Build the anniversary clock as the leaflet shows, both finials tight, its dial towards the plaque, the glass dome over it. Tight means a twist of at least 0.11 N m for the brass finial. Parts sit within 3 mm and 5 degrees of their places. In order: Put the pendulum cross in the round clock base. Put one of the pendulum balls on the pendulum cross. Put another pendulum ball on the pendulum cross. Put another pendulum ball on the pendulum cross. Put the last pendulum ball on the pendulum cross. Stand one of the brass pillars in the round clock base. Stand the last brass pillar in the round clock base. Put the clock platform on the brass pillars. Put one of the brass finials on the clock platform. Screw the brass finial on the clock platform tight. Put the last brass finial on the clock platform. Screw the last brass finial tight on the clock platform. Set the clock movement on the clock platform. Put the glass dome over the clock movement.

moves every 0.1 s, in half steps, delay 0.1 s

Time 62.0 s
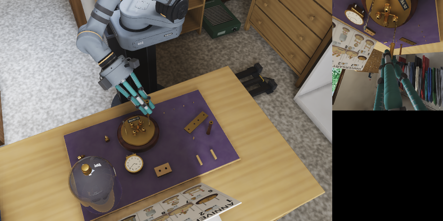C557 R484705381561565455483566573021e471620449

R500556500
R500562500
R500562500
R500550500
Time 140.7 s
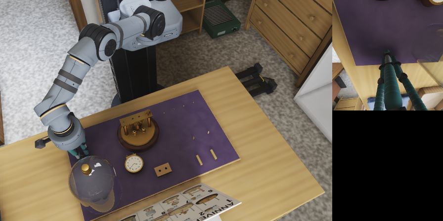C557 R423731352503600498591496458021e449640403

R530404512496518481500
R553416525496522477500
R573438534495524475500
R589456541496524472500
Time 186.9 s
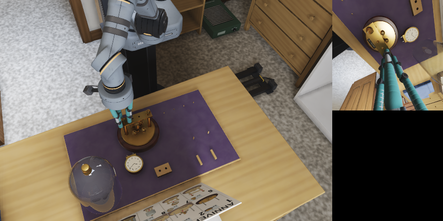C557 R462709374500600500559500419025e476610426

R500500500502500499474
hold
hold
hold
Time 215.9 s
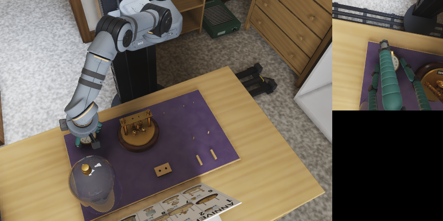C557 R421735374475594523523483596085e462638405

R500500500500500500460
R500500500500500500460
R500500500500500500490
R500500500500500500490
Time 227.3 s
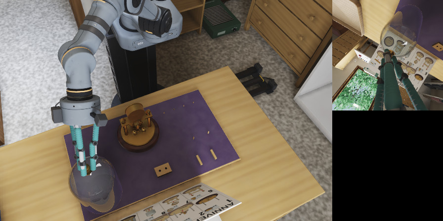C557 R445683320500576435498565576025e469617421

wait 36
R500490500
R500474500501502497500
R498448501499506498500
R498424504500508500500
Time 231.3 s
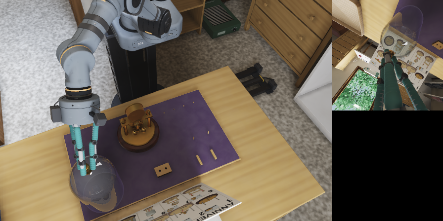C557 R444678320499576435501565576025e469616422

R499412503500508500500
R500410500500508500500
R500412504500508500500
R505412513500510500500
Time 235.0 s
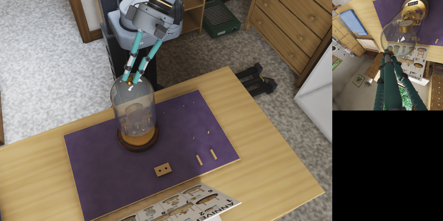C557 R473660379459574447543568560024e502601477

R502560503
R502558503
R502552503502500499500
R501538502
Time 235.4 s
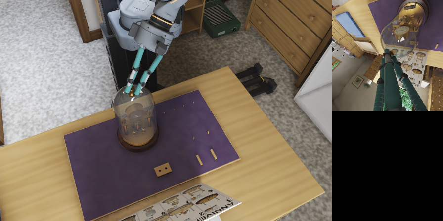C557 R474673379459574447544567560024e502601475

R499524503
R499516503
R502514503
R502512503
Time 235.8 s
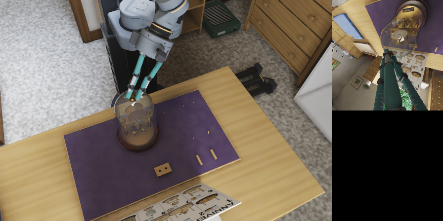C557 R473677379459574447544567560024e503601473

R501506502
R501502502
hold
hold
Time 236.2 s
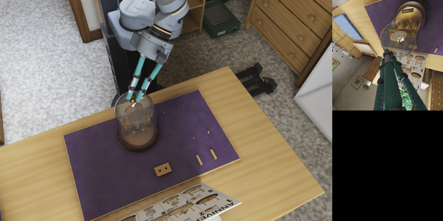C557 R474678379459574447544567560024e503601473

hold
R500496500
R500492500
R499490498
R497492499
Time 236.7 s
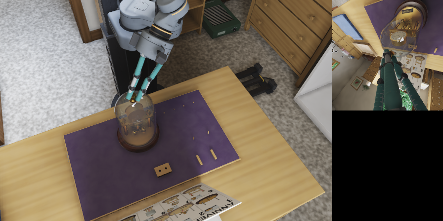C557 R474677379459575448544567560024e503601473

R498498501
R498500501
R500502500
R501502502
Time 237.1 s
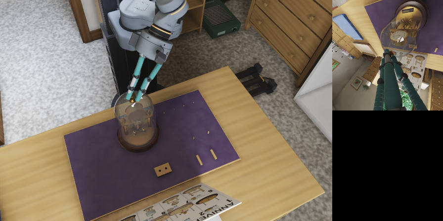C557 R473678379459574447544567560024e503601473

R501500502
hold
hold
R500502500500500500527
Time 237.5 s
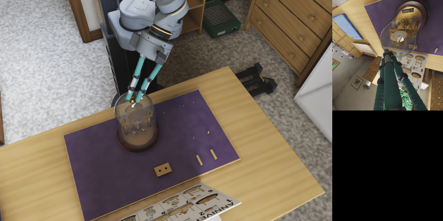C557 R473678379459574447544567560024e503601473

hold
hold
hold
hold
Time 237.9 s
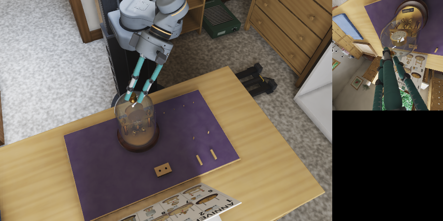C557 R473678379459574447544567560046e503601473

hold
hold
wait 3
R504492507
R511478515
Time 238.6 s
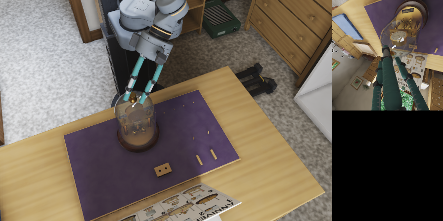C557 R474678379459574447544567560051e503601473

R520462527
R529448539
R533440541
R531442542
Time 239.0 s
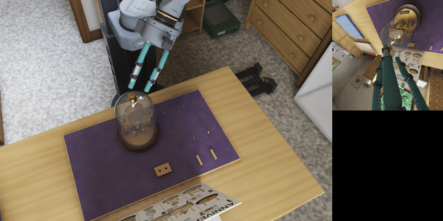C557 R480667387459574446543567560051e503601484

R524452534e509500536
R517466522e515500522
R511480515e509500511
hold
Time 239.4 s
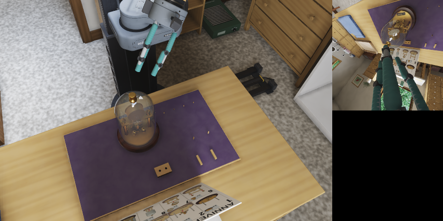C557 R484659393459574447544567560051e505601490

R499498498
hold
hold
hold
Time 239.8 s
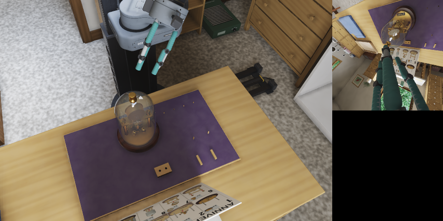C557 R484658393459574447544567560051e505601490

hold
hold
hold
hold
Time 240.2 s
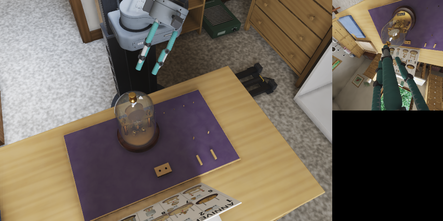C557 R484658393459574447544567560051e505601490

hold
hold
hold
hold
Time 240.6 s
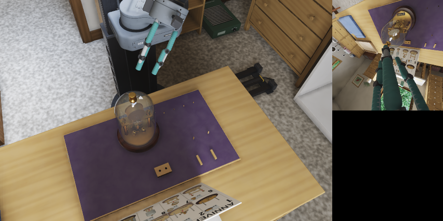C557 R484659393459574447544567560051e505601490

done
